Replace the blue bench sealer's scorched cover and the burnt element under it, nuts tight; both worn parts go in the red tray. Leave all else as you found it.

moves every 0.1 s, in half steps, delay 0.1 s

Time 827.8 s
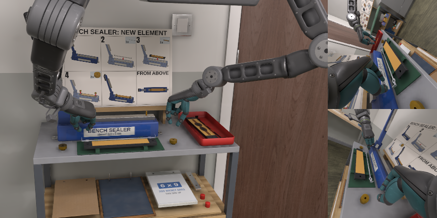C517 R512608562486599505405485528005t515533624i515561626m506543574r490540566e620535519 L438611543486582555405506468005t515467624i515439626m507456574r490459566e446516448

R445508495502460499500 L496506497505500502500
R452510494506462503500 L495506496505500502500
R464514492508464507500 L495508496505498502500
R474518494510466506500 L496506497
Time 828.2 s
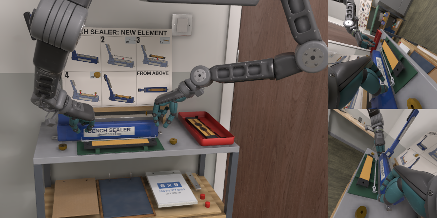C517 R503611560484599505401484501005t515533624i515561626m506543574r490540566e617540537 L437612542485580558405505468005t515467624i515439626m507456574r490459566e449517448

R482516496509474504500 L499504498503500501500
R487510498506482503500 L499504498
R494504497504490503500 L499502498501500502500
L500500500
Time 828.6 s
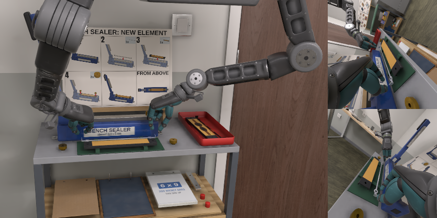C517 R500613560481598508403482486005t515533624i515561626m506543574r490540566e615541545 L436613542484579559405505468005t515467624i515439626m507456574r490459566e450518448

L500500500
hold
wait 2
R500504500 L500506500
R500512500 L499512498
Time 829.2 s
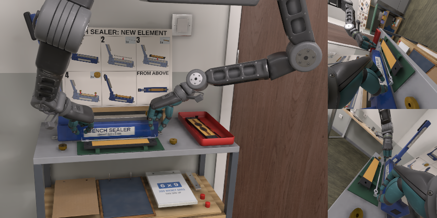C517 R500613560481598508403482485005t515533624i515561626m506543574r490540566e615541546 L436613542484579559405505468005t515467624i515439626m507456574r490459566e450518448

R499520498 L499520498
R499524498 L500524500
R499522498 L500522500
R500516500 L497516499
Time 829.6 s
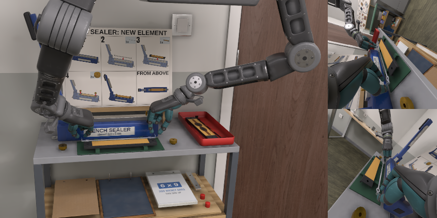C517 R500617559481598508403482485005t515533624i515561626m506543574r490540566e614541546 L436617542484579559405505468005t515467624i515439626m507456574r490459566e450520450

R500508500
hold
L500500500
hold
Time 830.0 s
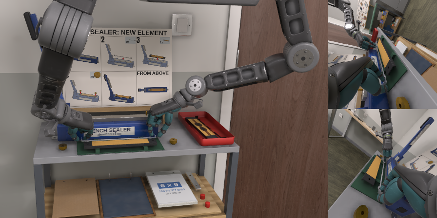C517 R500619560480598508403482485005t515533624i515561626m506543574r490540566e614542547 L436619542484579559405505468005t515467624i515439626m507456574r490459566e450521451

Rt500504500i501494500 Lt500494500i501506500
L502500499
R501500497t500504500i501493499 L502502499t500494500i501507500
Rt500504500i501494499 Lt500495500i501507499
Rt500504500i500499500 Lt500495500
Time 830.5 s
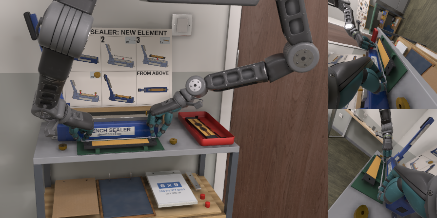C517 R500619559480598508403482485000t515537624i516556626m506543574r490540566e614541546 L436619542484579559405505468000t515461625i516444626m507456574r490459566e450521451

Rt500504500 Lt500496499i501507498
Rt500504500 Lt501492496i502511496m500500498r500500498
Rt501500500i500497499 Lt502487494i503516494m500500497r500500497
Rt500504498i501492497m500500499r500500499 L499500498t502486495i503516494m500500497
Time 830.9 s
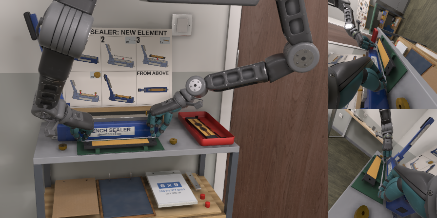C517 R500619559480598508403482485000t515541624i516556626m506543574r490540566e614541546 L436619542484579559405505468000t515460624i516447626m507456573r490459565e450521451

R500492500t501509496i502487495m500500497r500500497 L499492498t501486495m500500497r500500497
R500480500t501512495i503484494e507498492 L499482498m500500497r500500497
R501462502m500500497r500500497e511496487 L498464501t500489496i501513495m500500497
R501448502m500500497r500500497 L496450502t500490496i501512495m500500497r500500497
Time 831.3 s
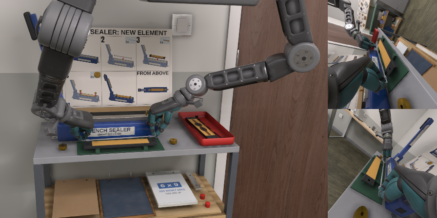C517 R500616559480598508403482485000t515542623i517554625m506543572r490540563e615541545 L436616542484579559405505468000t516459624i518448626m507456569r490459561e450519449

R500440509m500500497 L495440507t500492497i501510496m500500497
R498438517m500500497r500500497 L493436517t501491497i502512496m500500497r500499497
R491440534m500500497r500501497 L488438533t501489496i502514495m500500497
R488446545 L485446544t501489496i502516494r500499498
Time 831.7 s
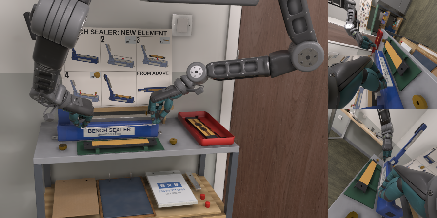C517 R499604561480598508403482485000t516543623i517554626m506544568r490540560e617540546 L436604544484579559405505468000t516458624i518447626m507456565r490459558e447513445

R486462555t501510496m500500497r500501498 L484462554t501488495m500499498r500499499
R488478558 L484478559i501516493
R489494556m500501497r500501498 L484492554m500499499r499499499
R491504546 L485502544
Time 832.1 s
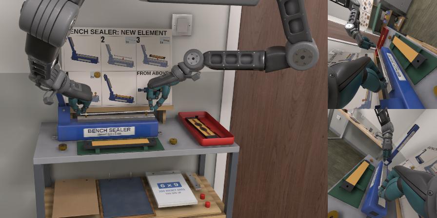C517 R496597572480598508403482485000t516543623i517554626m506544565r490541557e614540554 L433597555484579559405505468000t515458624i516447626m507455563r490458556e441516449

R495508528 L490508528
R499508514 L495508516
hold
R501504502
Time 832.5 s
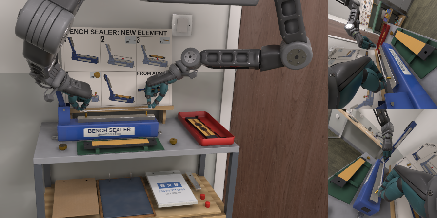C517 R495598578481598508403482485000t516543623i517554626m506545563r490542556e613540556 L432598560484579559405505468000t515458623i516447626m507455563r489457556e439519452

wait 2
L496502502
R503506501 L496504502
R503510501 L498508501
R503514501t502509497r500501500 L498512501
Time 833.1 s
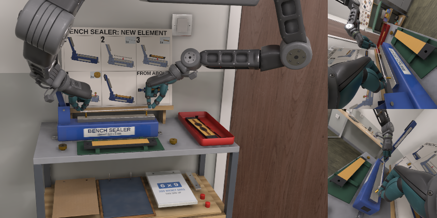C517 R495598578480598508403482485000t516543623i517554626m506545563r490542556e613540557 L432598561484579559405505468000t515458623i516447626m507455563r489457556e439519452

R503514501 L499512503
R501514502 L499512503
R500510500501500502500 L498510501
R502508499 L497508499
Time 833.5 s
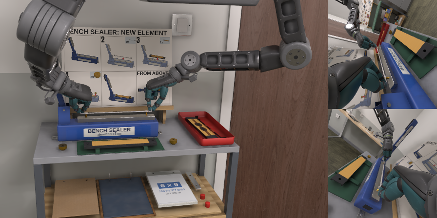C517 R495601578480598508403481485000t516543623i517554626m506545563r490543556e612541557 L432601561484579559405505468000t515458624i516447626m507455563r489457556e439521453

hold
hold
hold
R502504499 L498502501
R502508499 L498506501
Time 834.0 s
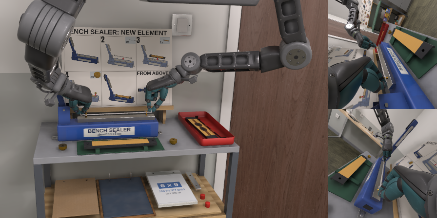C517 R495601578479598508403481485000t516543623i517554626m506545563r490543556e612540556 L432601561484579559405505468000t515458624i516447626m507455563r489457556e439521453

R503510501 L498508501
R501512502 L497510499
R500510500 L497510499
R502508499 L497508499
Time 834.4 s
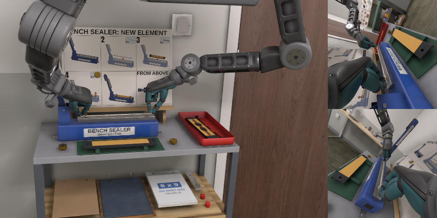C517 R495603578480598508403481485000t516543623i517554626m506545563r490543556e612541557 L432603561484579559405505468000t515458623i516447626m507455563r489457556e440522454

R502506499 L498504501
hold
hold
hold
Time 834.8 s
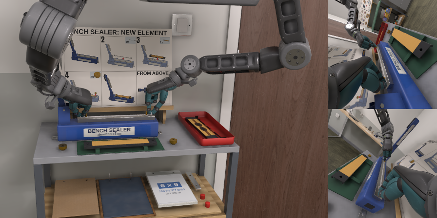C517 R495604578480598508403481485000t516543623i517554626m506545563r490543556e612541557 L432604561484579559405505468000t515458623i516447626m507455563r489457556e440522454

Rt501505498i501492497 Lt501494498i501508497
R503502501t500499500i500499500 Lt500501500i500501500
Rt500498500i500502500 Lt500502500i500498500
Rt500496500i500504500 Lt500504500i500497500
Rt500494500i499505499m500500502r500499502 Lt500507500i499493499m500500502r500501502
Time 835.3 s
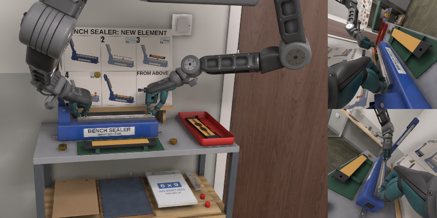C517 R495604578480598508403481485000t516541623i517557626m506545563r490543556e612541557 L432604561484579559405505468000t515460624i516444626m507455563r489457556e440522454

Rt500494501i499505499m500497504r500498506 Li499493499m500503504r501502506
Rt499495501i498505500m500499507r500497507 Lt500504501i499493499m500500505r501502508
Ri498506501m500500504r500498506 L499500503t500503501i499492500m500502505r501502506
Ri498506501m500500503r500499504 Lt500504501m499500507r500501504
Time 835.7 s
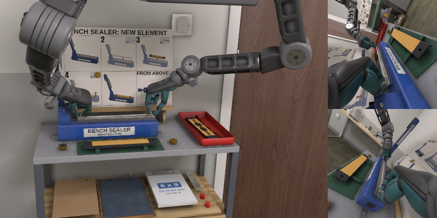C517 R496604578480598508403481485001t515534624i516558624m506543569r490540563e612540557 L432604560484579559405505468000t515465624i516443623m507456568r490460563e440522454

R498498501t500499500i498506501m500500502 Lt500501500r500500503
R498494501i498507501m500500502r500500502 L499496503t501494499i500499501m500499503r500500501
R496490502m500500502 L500490504t501489497i501505499m500500498r500500498
R494484501m500500502 L503482505t501489496i501508498m500500497r500500497
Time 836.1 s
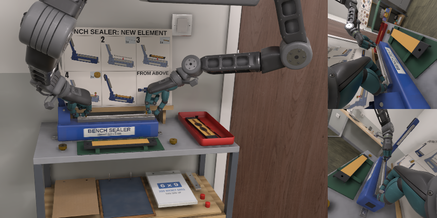C517 R496603578480598508403481485003t515533624i516560625m506543571r490540566e613540557 L432603561484579559405505468000t516460623i517443623m506457573r490460565e440521454

R491476500i498505501m500500502 L504476503t499507501i499496502m500500502r500500501
R493472490m500500502 L505474493t499511503i498494503m500500502
R500472479i499502501m500501502 L506474481m500500502
R505478468i500497500 L511480469m500499501
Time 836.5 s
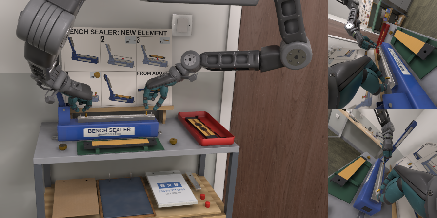C517 R495598576480598508403481485006t515533624i515565626m506543574r490540566e613540555 L433598559484579559405505468002t515466624i516440625m506457573r490460565e440518451

R504488461i501496499 L516490462
R503496467i501496499 L513496468
Ri500498500
R500500496
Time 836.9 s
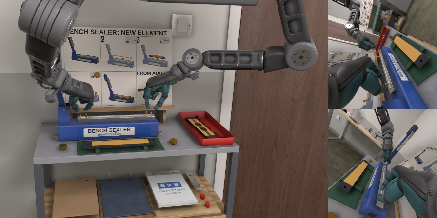C517 R496597570480598508403481485004t515533624i516561625m506544575r490540566e615540551 L435596553484579559405505468004t515467625i515440626m506456574r490460566e443514447

R498500501 L501500502
hold
hold
Le488494499
